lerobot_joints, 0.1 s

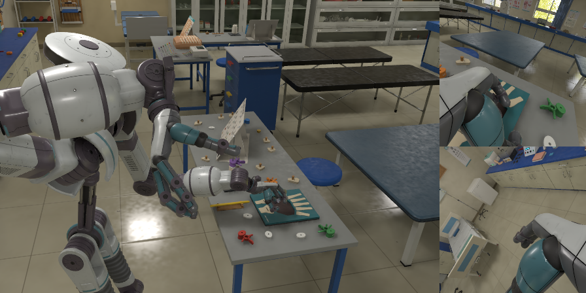R joints 39 126 -2 128 -103 94 7, 426 -595 817, 85 -39 -35, -51 -74 -43, 119, tips 21 -14 152, 30 130 154, 6 130 155. L joints 15 21 -7 100 -1 -52 87, 735 316 100, 59 -40 -71, -57 -82 -1, 31, tips 23 -23 135, 24 -94 137, 9 -54 93. Torso joints 562. Base. Camera 444 -1223 1210, -1 89 -46, 100 2 3
{"right_j1.pos": 39.0, "right_j2.pos": 126.1, "right_j3.pos": -2.3, "right_j4.pos": 128.0, "right_j5.pos": -103.4, "right_j6.pos": 94.2, "right_j7.pos": 7.0, "right_grip.pos": 100, "right_thumb_x.pos": 21.3, "right_thumb_y.pos": -13.6, "right_thumb_z.pos": 151.9, "right_index_x.pos": 30.0, "right_index_y.pos": 129.6, "right_index_z.pos": 153.6, "right_middle_x.pos": 5.7, "right_middle_y.pos": 130.2, "right_middle_z.pos": 154.5, "left_j1.pos": 14.7, "left_j2.pos": 21.2, "left_j3.pos": -6.7, "left_j4.pos": 100.0, "left_j5.pos": -1.2, "left_j6.pos": -51.5, "left_j7.pos": 86.7, "left_grip.pos": 26, "left_thumb_x.pos": 23.4, "left_thumb_y.pos": -22.7, "left_thumb_z.pos": 135.5, "left_index_x.pos": 24.2, "left_index_y.pos": -94.1, "left_index_z.pos": 136.8, "left_middle_x.pos": 8.6, "left_middle_y.pos": -54.1, "left_middle_z.pos": 93.0, "t1.pos": 561.7, "forward.pos": 0.0, "left.pos": 0.0, "turn_left.pos": 0.0}

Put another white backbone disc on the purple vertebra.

{"right_j1.pos": 38.9, "right_j2.pos": 126.0, "right_j3.pos": -2.4, "right_j4.pos": 128.0, "right_j5.pos": -103.4, "right_j6.pos": 94.1, "right_j7.pos": 7.0, "right_grip.pos": 100, "right_thumb_x.pos": 21.2, "right_thumb_y.pos": -13.5, "right_thumb_z.pos": 151.9, "right_index_x.pos": 30.0, "right_index_y.pos": 129.5, "right_index_z.pos": 153.6, "right_middle_x.pos": 5.7, "right_middle_y.pos": 130.2, "right_middle_z.pos": 154.5, "left_j1.pos": 19.3, "left_j2.pos": 24.3, "left_j3.pos": -12.2, "left_j4.pos": 91.5, "left_j5.pos": 8.7, "left_j6.pos": -42.4, "left_j7.pos": 81.0, "left_grip.pos": 26, "left_thumb_x.pos": 23.6, "left_thumb_y.pos": -22.5, "left_thumb_z.pos": 135.7, "left_index_x.pos": 23.9, "left_index_y.pos": -94.3, "left_index_z.pos": 137.1, "left_middle_x.pos": 8.6, "left_middle_y.pos": -54.1, "left_middle_z.pos": 93.1, "t1.pos": 562.0, "forward.pos": 0.1, "left.pos": 0.1, "turn_left.pos": 0.0}
